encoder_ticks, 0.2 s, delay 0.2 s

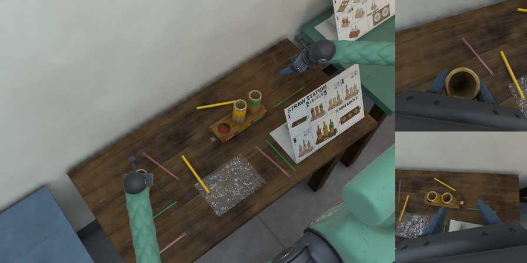R joints 73 74 -79 122 -115 59 35, 731 -374 344, 51 18 -84, 31 -95 -1, 72. L joints 17 42 -19 105 -129 74 -12, 773 350 123, 41 -29 -86, -59 -81 0, 55. Torso joints 846. Base. Camera 27 617 1876, 39 -29 -87, -60 -80 0
2877,2888,1148,3431,740,2720,2443,72,2239,2521,1830,3239,584,2889,1917,55,846,0,0,2048

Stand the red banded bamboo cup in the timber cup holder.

2877,2887,1147,3431,739,2719,2443,72,2295,2491,1798,3277,583,2956,1936,45,847,0,0,2048
